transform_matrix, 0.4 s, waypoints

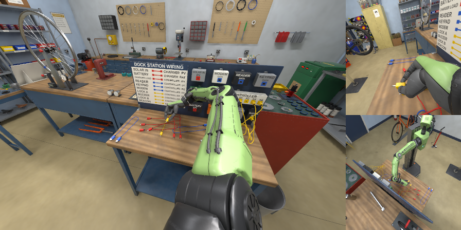R 407 -556 133, 0 71 -70, 100 0 0, 2, tips 14 35 124, 16 58 125, 7 45 62, -10 44 55. Base. Head -60 36. Camera 94 -76 567, 41 -70 -58, -86 -50 0
matrix: 0.000 1.000 0.003 0.407 0.704 -0.002 0.710 -0.556 0.710 0.003 -0.704 0.133; gripper: 0.002; thumb: 0.014 0.035 0.124; index: 0.016 0.058 0.125; middle: 0.007 0.045 0.062; ring: -0.010 0.044 0.055
base: 0.000 0.000 0.000
head: -1.044 0.620

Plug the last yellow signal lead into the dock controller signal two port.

matrix: 0.002 1.000 0.007 0.407 0.707 -0.006 0.707 -0.555 0.707 0.003 -0.707 0.215; gripper: 0.000; thumb: 0.017 0.053 0.117; index: 0.019 0.040 0.117
